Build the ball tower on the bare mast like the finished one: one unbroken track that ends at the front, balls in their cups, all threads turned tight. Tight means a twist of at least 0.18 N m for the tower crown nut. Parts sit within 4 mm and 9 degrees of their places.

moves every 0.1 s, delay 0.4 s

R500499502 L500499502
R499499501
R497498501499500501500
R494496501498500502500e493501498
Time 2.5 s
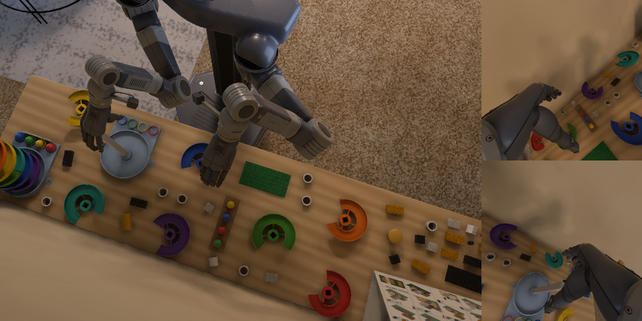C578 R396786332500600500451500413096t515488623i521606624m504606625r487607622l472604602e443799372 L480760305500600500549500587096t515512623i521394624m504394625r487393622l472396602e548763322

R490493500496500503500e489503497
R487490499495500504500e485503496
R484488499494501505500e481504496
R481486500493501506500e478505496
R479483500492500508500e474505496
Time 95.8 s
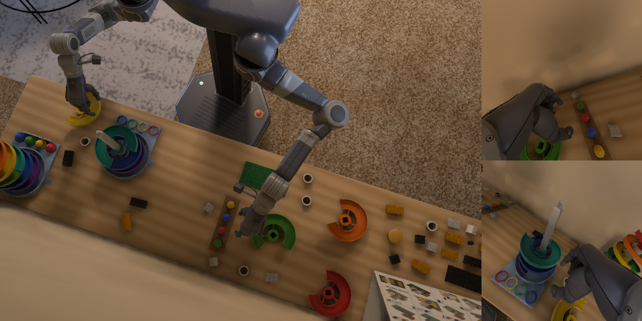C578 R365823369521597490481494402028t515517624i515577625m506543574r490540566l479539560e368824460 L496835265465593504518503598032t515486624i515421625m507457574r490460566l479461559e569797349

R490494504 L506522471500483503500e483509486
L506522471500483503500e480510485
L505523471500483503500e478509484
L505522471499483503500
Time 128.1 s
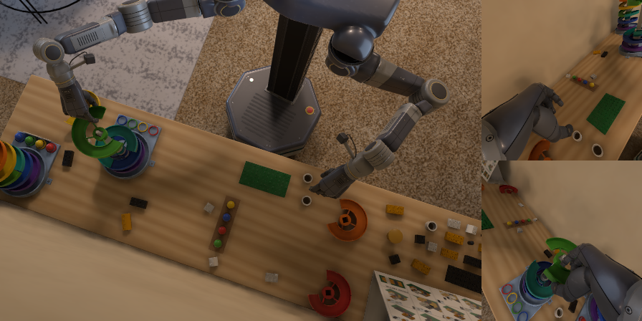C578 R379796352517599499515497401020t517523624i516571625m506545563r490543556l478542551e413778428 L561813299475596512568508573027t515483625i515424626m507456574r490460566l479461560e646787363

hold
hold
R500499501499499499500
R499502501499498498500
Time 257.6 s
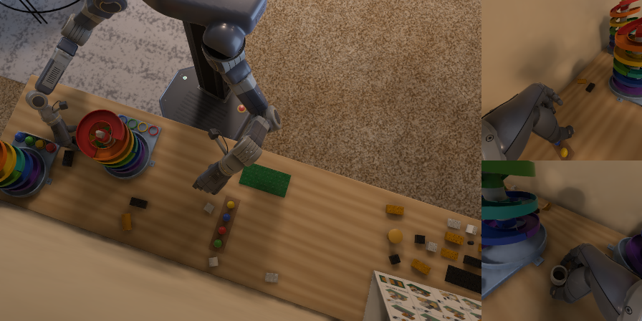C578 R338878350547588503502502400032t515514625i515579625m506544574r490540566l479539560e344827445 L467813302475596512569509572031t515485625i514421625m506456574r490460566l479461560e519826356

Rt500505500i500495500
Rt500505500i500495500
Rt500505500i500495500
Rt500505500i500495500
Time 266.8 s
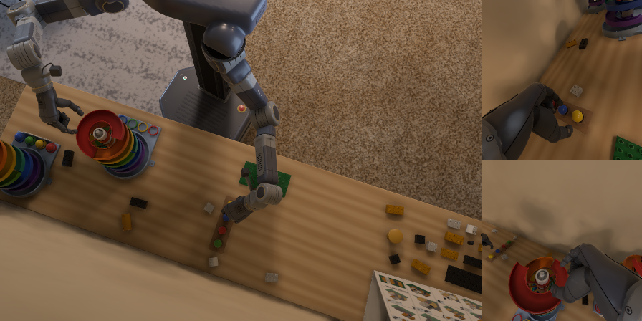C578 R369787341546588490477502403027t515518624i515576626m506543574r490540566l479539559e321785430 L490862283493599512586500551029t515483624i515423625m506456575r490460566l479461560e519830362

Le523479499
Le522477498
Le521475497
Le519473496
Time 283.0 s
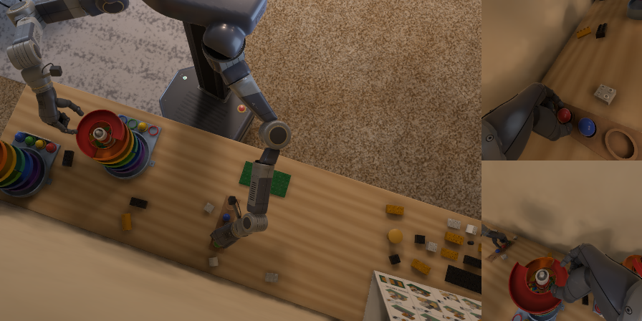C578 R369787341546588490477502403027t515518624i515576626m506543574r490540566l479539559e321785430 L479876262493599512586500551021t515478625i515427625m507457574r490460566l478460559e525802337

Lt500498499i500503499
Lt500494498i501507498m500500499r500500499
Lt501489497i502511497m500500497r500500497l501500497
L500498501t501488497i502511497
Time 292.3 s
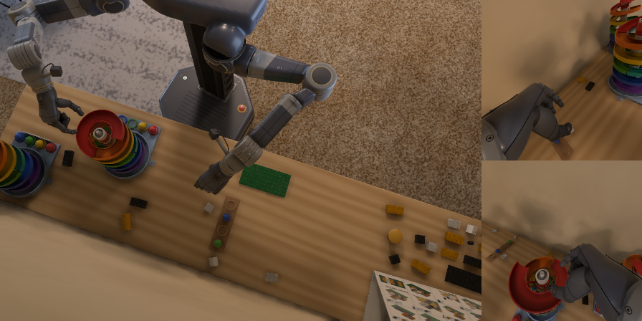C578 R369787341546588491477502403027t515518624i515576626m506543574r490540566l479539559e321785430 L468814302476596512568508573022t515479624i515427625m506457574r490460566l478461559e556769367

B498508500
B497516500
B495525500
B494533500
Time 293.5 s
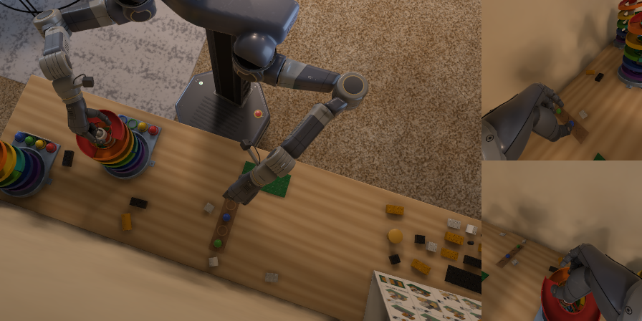C578 R395787332546588491477502403027t515518624i515576626m506543574r490540566l479539559e346785421 L493813293476596512568508573022t515479624i515427625m506457574r490460566l478461559e581768359

B488564500
B488562500
B489559500
B490555500
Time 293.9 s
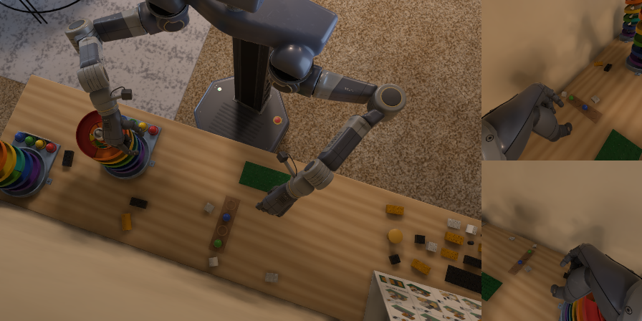C578 R422787323546588491477502403027t515518624i515576626m506543574r490540566l479539559e373785412 L520813284475596512568508573022t515479624i515427625m506457574r490460566l478461559e608768350

B490551500
B491545501
B493539501
L499499502 B495532500
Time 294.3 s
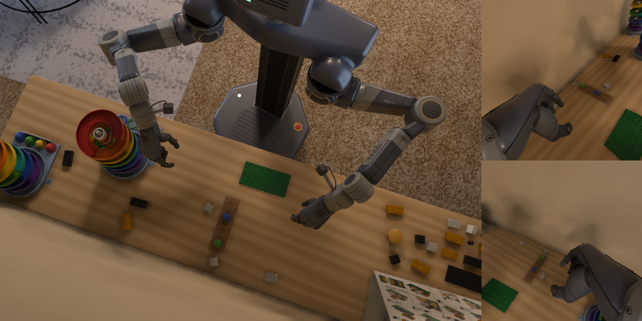C578 R449787314546589491477502403027t515518624i515576626m506543574r490540566l479539559e400785403 L548813275475596512568508573022t515479624i515427625m506457574r490460566l478461559e635768341

B496524500
B497515500
B498507500
hold
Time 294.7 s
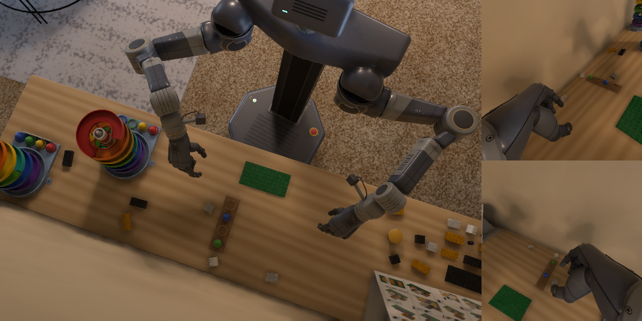C578 R469787307545589491477502403027t515518624i515576626m506543574r490540566l479539559e420785396 L568813268475596512568508573022t515479624i515427625m506457574r490460566l478461559e655768334

hold
hold
hold
hold
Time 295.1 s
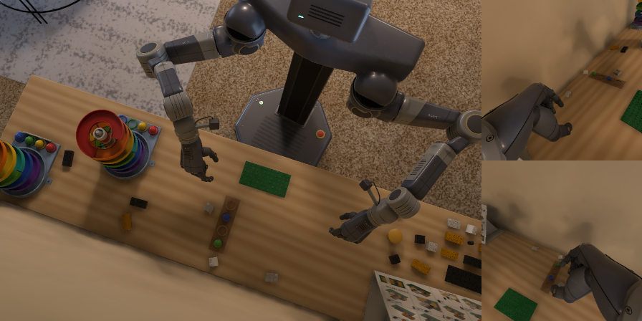C578 R476787305546589491477502403027t515518624i515576626m506543574r490540566l479539559e427785394 L575813265475596512568508573022t515479624i515427625m506457574r490460566l478461559e662768332

hold
hold
hold
R499510494500501501500t500498500i500501500
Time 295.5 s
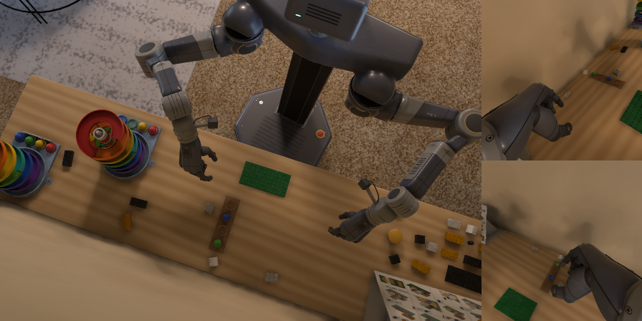C578 R475787305546588491477502403027t515518624i515576626m506543574r490540566l479539559e427785394 L574813266475596512568508573022t515479624i515427625m506457574r490460566l478461559e662769332

R500521486500502503500
R500531478501503504500t500499500
R499537474501504505500
R498541472501505506500e506508485
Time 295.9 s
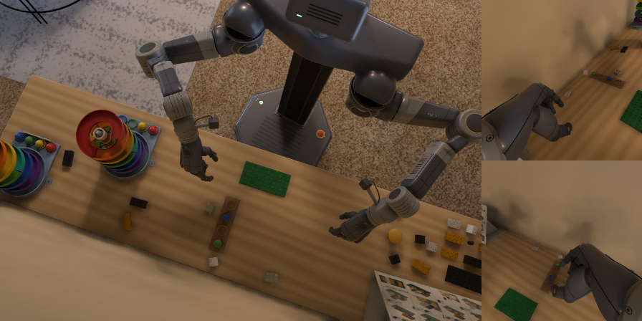C578 R476787305546588491477502403027t515518624i515576626m506543574r490540566l479539559e427785394 L575813266475596512568508573022t515479624i515427625m506457574r490460566l478461559e662769332

R498541472501505506500e507507484
R499541472501505505500e509509482
R499541472501505506500
R498542472501505506500
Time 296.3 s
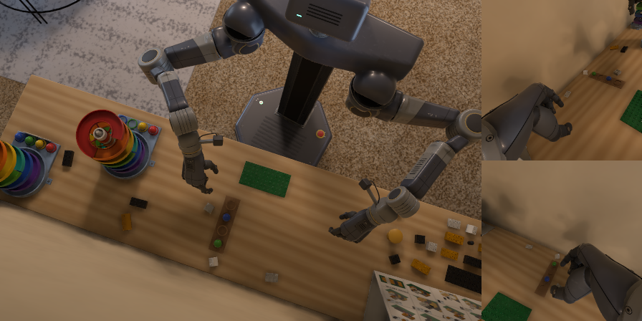C578 R475800296540591490473502404029t515517624i515577626m506543574r490540566l479539559e429789389 L575813265475596512568508573022t515479624i515427625m506457574r490460566l478461559e662769332

R498541471501505505500
R498541471501505505500e515508477
R499541471501505506500e517506475
R498541471501505506500e520507474
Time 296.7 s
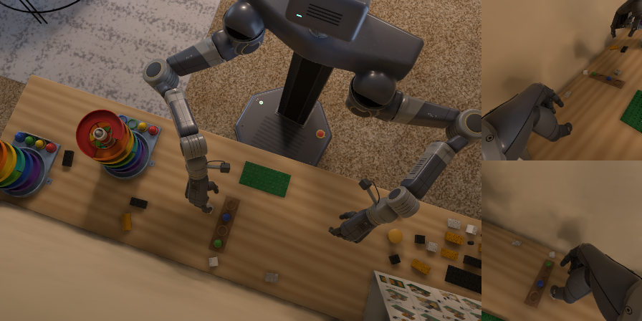C578 R474819282532594490466502406029t515517624i515577626m506543574r490540566l479539559e433793381 L575813266475596512568508573022t515479624i515427625m506457574r490460566l478461559e662768332

R498541472502505506500e523507473
R499540473502505505500e526507473
R499536474501504505500e527506474
R499528480501503504500e524504479
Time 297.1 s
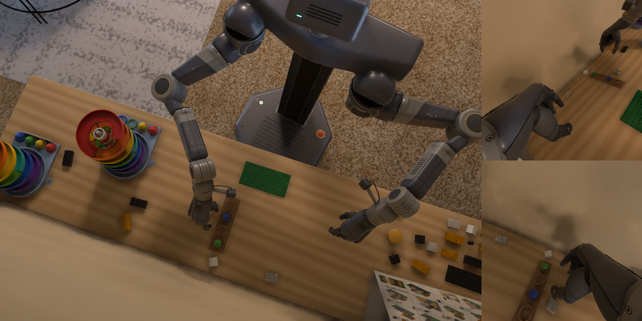C578 R473838269523597491459501409029t515517624i515577626m506543574r490540566l479539559e440797370 L575813265475596512568508573022t515479624i515427625m506457574r490460566l478461559e662769332

R499519487500503502500e518502485
R500509493
R501503497499501501500
R501501499
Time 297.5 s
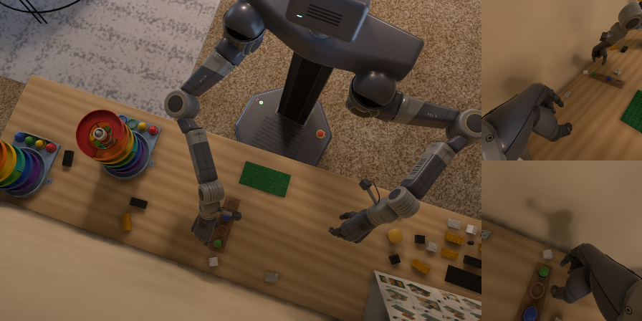C578 R472856257515599493454501411029t515517624i515577626m506543574r490540566l479539559e451800359 L575813265475596512568508573022t515479624i515427625m506457574r490460566l478461559e662769332

R502500499
hold
hold
hold
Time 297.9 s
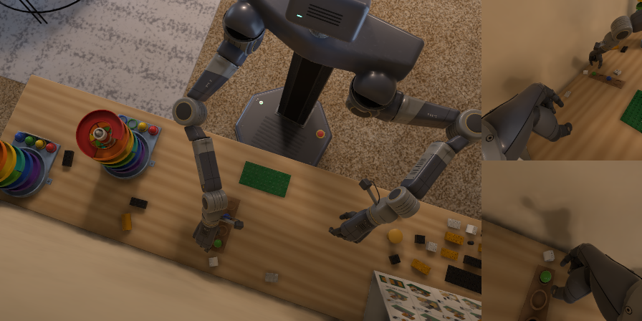C578 R472862252512599493451500413029t515517624i515577626m506544574r490540566l479539559e456800355 L575813266475596512568508573022t515479624i515427625m506457574r490460566l478461559e662768332

hold
hold
R499499502
hold
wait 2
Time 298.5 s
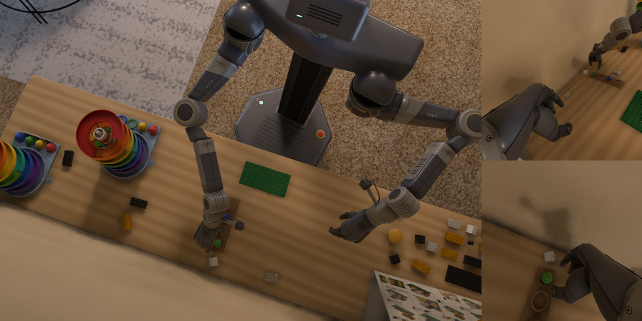C578 R473862252512599493451500413029t515517624i515577626m506543574r490540566l479539559e456800354 L575813265475596512568508573022t515479624i515427625m506457574r490460566l478461559e662768332

R504512498
R507524496
R506527497
R503523498
R501517500
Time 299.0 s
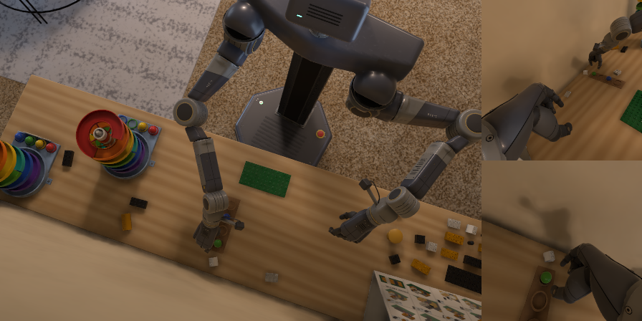C578 R473862252512599493451500413029t515517624i515577626m506544574r490540566l479539559e456800354 L575813265475596512568508573022t515479624i515427625m506457574r490460566l478461559e662768332

R500512501
R499506502
hold
hold
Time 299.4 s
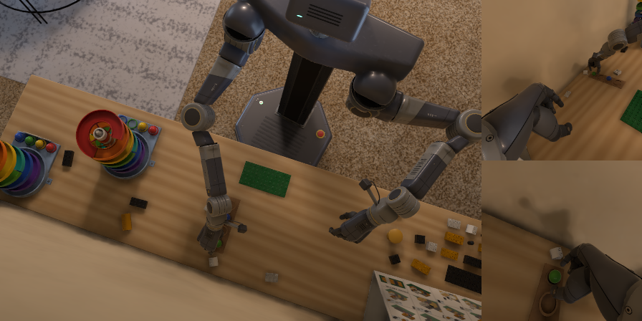C578 R475873250512599493451500413029t515517624i515577626m506544574r490540566l479539559e463804352 L575813265475596512568508573022t515479624i515427625m506457574r490460566l478461559e662768332

R500499501t500505500i500496500
Ri500495500
Rt500505500i500495500
Rt500504500i500494500
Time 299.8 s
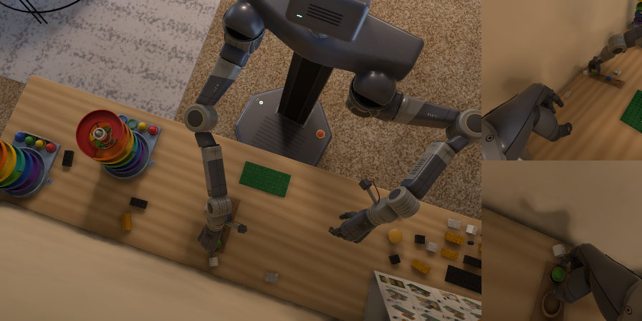C578 R475876250512599493451500413029t515517624i515577626m506544574r490540566l479539559e464805352 L575813266475596512568508573022t515479624i515427625m506457574r490460566l478461559e662768332

Rt500504500i500494500
Rt500504500i500494500
Rt500504500i500494500
Rt500505500i500497500
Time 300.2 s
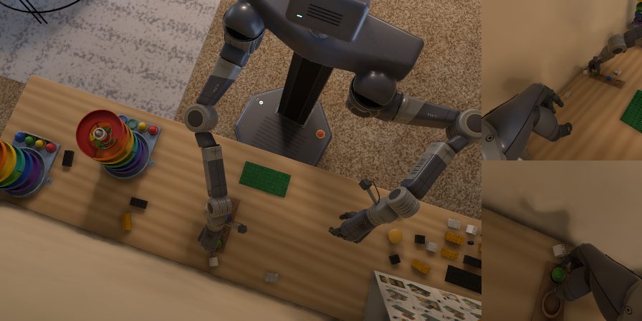C578 R475876250512599493451500413021t515521624i515572626m506543574r490540566l479539559e464805352 L575813265475596512568508573022t515479624i515427625m506457574r490460566l478461559e662768332

Rt500503499i500495499
Rt501508498i501491497m500500498r500500498l500501498
R500498502t501511497i502488496m500500497r500500497l501500497
R500491501m500500497l501501497
R499482503t501513497i502489497m500500497r500500497l501501497
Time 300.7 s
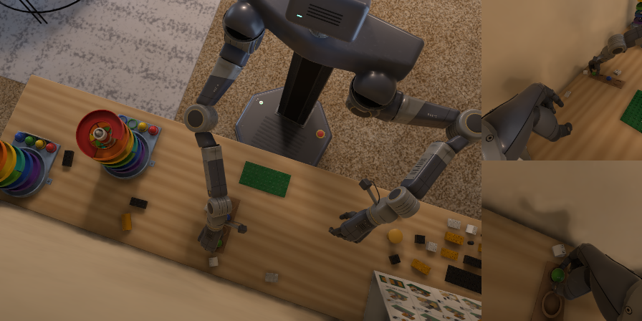C578 R475876250512599493451500413015t515525625i515567626m506543574r490540566l479539559e464805352 L575813265475596512568508573022t515479624i515427625m506457574r490460566l478461559e662768332

R494475513500501500500i501489497m500500497r500500497e479492509
R489473524500503500500m500500497l500500498
R484478537500504500500m500500497r500500497l500500498
R480485546501504500500
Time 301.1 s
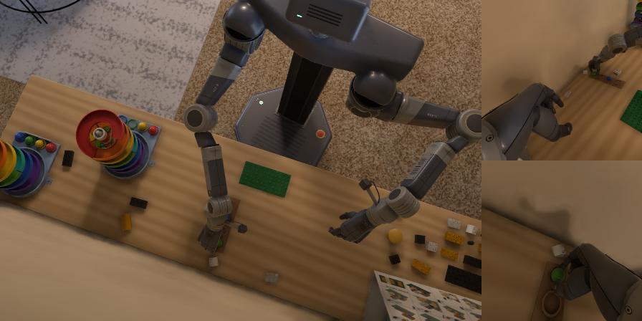C578 R475875250512599493451500413014t515525624i516565625m506544571r490540563l479539557e464805352 L575813265475596512568508573022t515479624i515427625m506457574r490460566l478461559e662768332

R478488550501504499500m500500497r500501497l500501498e469506541
R479489550500504499500e473505543
R479491550500505500500m500500497r500501498l500501498e478505544
R478491550501505500500e482504545
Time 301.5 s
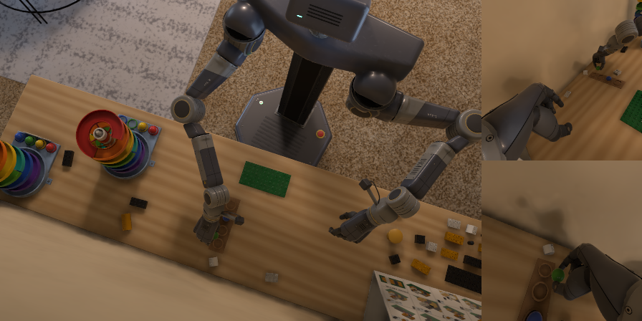C578 R471864259511599492448499415014t515525624i515565625m507544568r490540560l479540554e452804360 L575813265475596512568508573022t515479624i515427625m506457574r490460566l478461559e662768332

R477491550501504500500e485503546
R477491550501504500500m500501499r500501499e488502548
R476492549501505499500e491501549
R475493549501505499500e494499550
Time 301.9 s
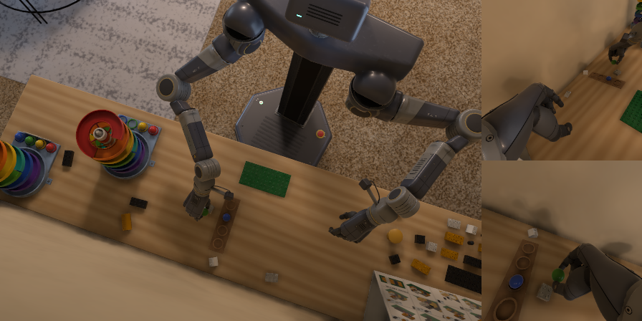C578 R462860281511599491442499419014t515525624i515565625m507544565r490541557l478541552e439806380 L575813266475596512568508573022t515479624i515427625m506457574r490460566l478461559e662768332

R474493548501504500500r499502499e498498551
R473493547500504500500e501494551
R473494547500504500500e504491550
R472495547501505500500e508491549
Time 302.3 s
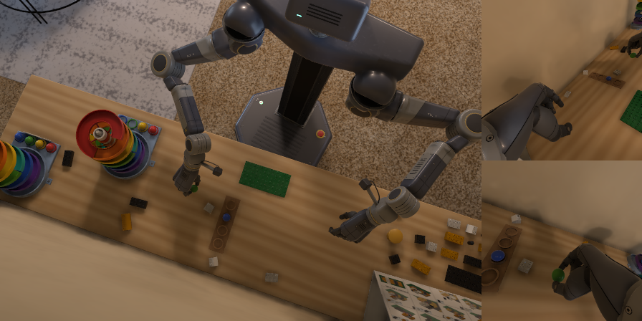C578 R451856302511599491436500423014t515525624i515565625m507545563r490542556l478541551e434807402 L575813266475596512568508573022t515479624i515427625m506457574r490460566l478461559e662769332

R471495546501505500500e511490547
R471496545500504500500e514487545
R470496544500504500500
R469497544500505500500
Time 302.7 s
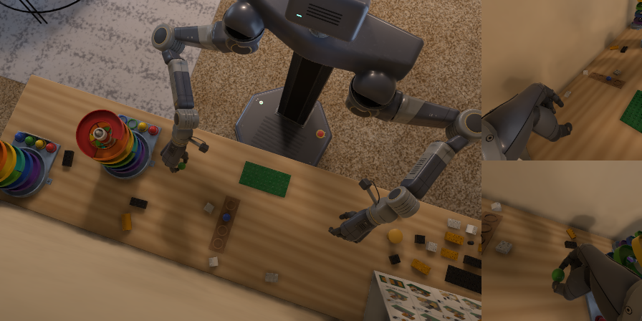C578 R440853323510599490431499427015t515525624i515565625m507545563r490543556l478541551e435805425 L575813266475596512568508573022t515479624i515427625m506457574r490460566l478461559e662769332

R468497544500505500500
R468497543501505500500e517481531
R467498543501505500500e515479526
R466500542500505500500e515483522
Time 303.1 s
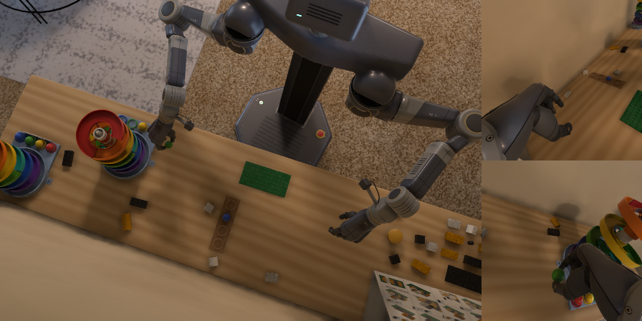C578 R426851343509599489426500432015t515525624i515565625m507545563r490543556l478541551e441800446 L575813266475596512568508573022t515479624i515427625m506457574r490460566l478461559e662769332

R464503538500505500500e508477516
R461506532500505500500e498472507
R460513515500506500500e488487493
R464518497500506500500
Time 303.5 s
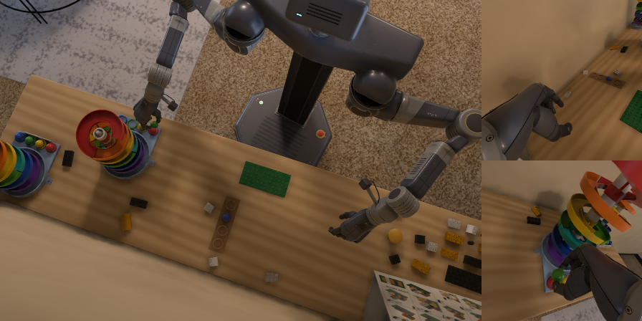C578 R412850362508599489421500438015t515525624i515565625m507545563r490543556l478541551e450793460 L575813266475596512568508573022t515479624i515427625m506457574r490460566l478461559e662768332

R474518487500504500500
R485513486500503501500
R494507491
R498502496
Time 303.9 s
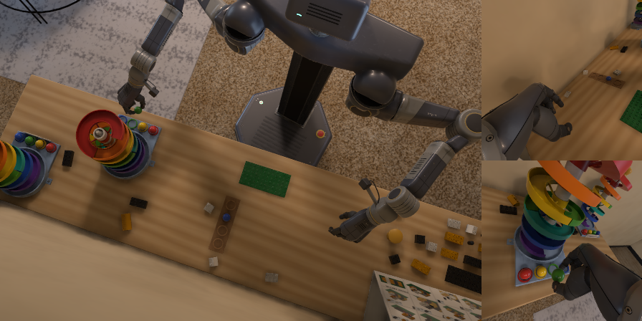C578 R397852375508599489417500444015t515525624i515565625m507545563r490543556l478541551e449784463 L575813266475596512568508573022t515479624i515427625m506457574r490460566l478461559e662769332

R499500498
hold
hold
hold
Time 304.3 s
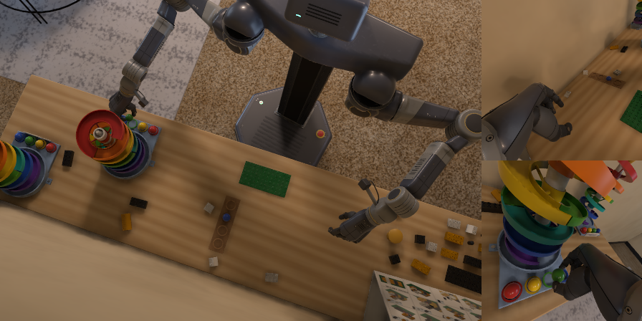C578 R387860370507599488414500449015t515525624i515565625m507545563r490543556l478541551e444789456 L574813266475596512568508573022t515479624i515427625m506457574r490460566l478461559e662769332

hold
hold
R502500500
hold
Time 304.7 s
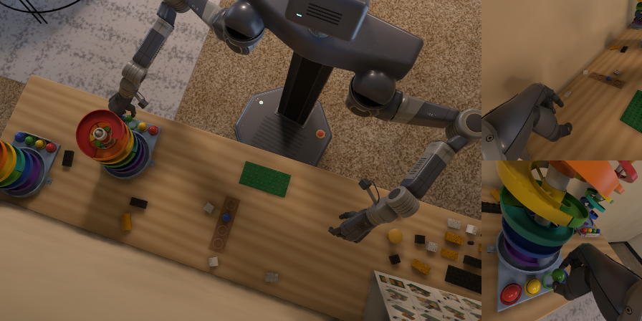C578 R386860369507599488414500449015t515525624i515565625m507545563r490543556l478541551e444790455 L575813266475596512568508573022t515479624i515427625m506457574r490460566l478461559e662769332

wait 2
R500512501
R498525501e500513494
R498527501t500512497e499512493
R499521501
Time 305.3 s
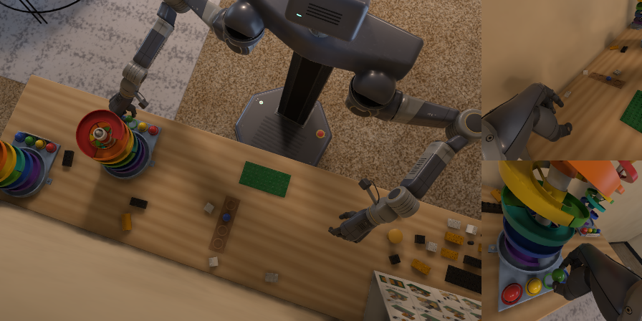C578 R387860369507599488414500449015t515525624i515565625m507545563r490543556l478541551e444790455 L575813266475596512568508573022t515479624i515427625m506457574r490460566l478461559e662769332

R501515500
R501510500
R501505501
hold
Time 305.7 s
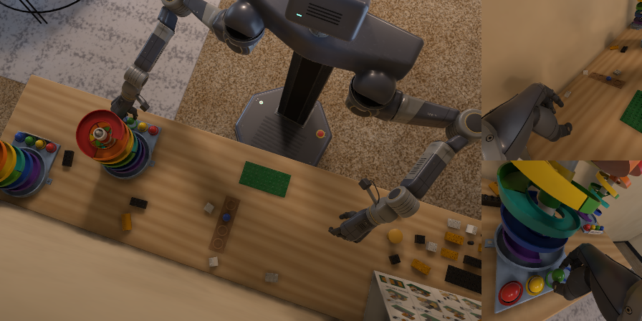C578 R386867369507599488414500449015t515525624i515565625m507545563r490543556l478541551e444794453 L575813266475596512568508573022t515479624i515427625m506457574r490460566l478461559e662769332

hold
hold
Rt500506499i501494499
Rt500499500i500499500
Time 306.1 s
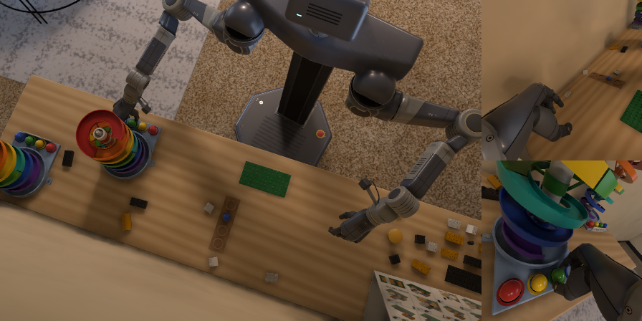C578 R386874369507599488414500449014t514526624i515565625m507545563r490543556l478541551e444797452 L575813266475596512568508573022t515479624i515427625m506457574r490460566l478461559e662769332

Rt500498500i500501500
Rt500497500i500503500
Rt500497500i500504500
Rt500497500i500504500
Rt500498500i500504500m500499505r500499502l501498502
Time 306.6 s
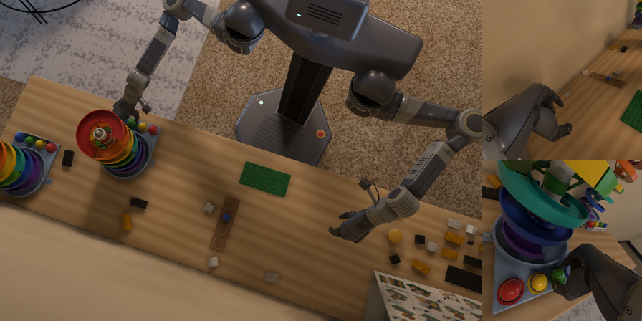C578 R386874369507599488414500449016t514524624i515566625m507545563r490543556l478541551e444797452 L575813266475596512568508573022t515479624i515427625m506457574r490460566l478461559e662769332

Rt501499500m500500506r500498506l501498506
Ri500502500m500500507r500498504
Rm500500506r500499506l500499503
Rm500499505r500499505l500500502
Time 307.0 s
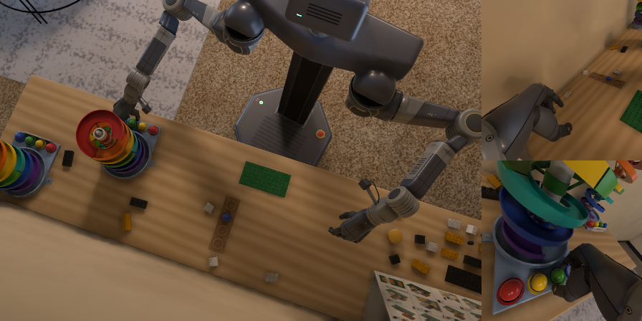C578 R386874369507599488414500449022t514521624i515570625m507545563r490543556l478541551e444797452 L575813266475596512568508573022t515479624i515427625m506457574r490460566l478461559e662769332

hold
Rl501500502
Rr500500501
Rm500500501l501500502
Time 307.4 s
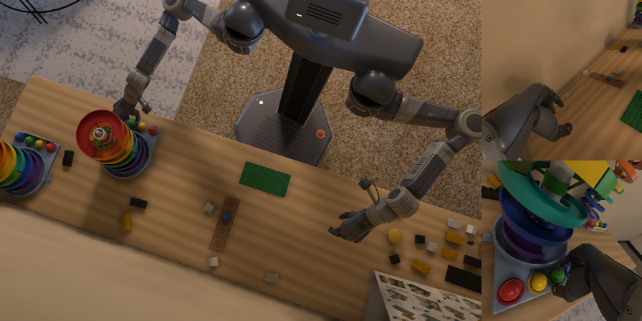C578 R386874369507599488414500449023t515520624i515573625m507544571r490541562l478539557e444797452 L575813266475596512568508573022t515479624i515427625m506457574r490460566l478461559e662769332

R500494501l500500501
R500484502
R507475505
R518471510500498500500e508481518
R531476509500496500500
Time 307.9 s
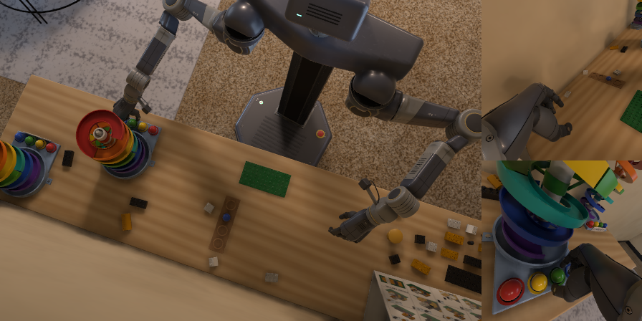C578 R386873369507599488414500449023t515520624i515573625m507543574r490540566l479539559e444797452 L575813266475596512568508573022t515479624i515427625m506457574r490460566l478461559e662769332

R544488501500493499500
R551497490500492499500e512503511
R551500483500491500500e502497503
R548500477500491500500e496499497
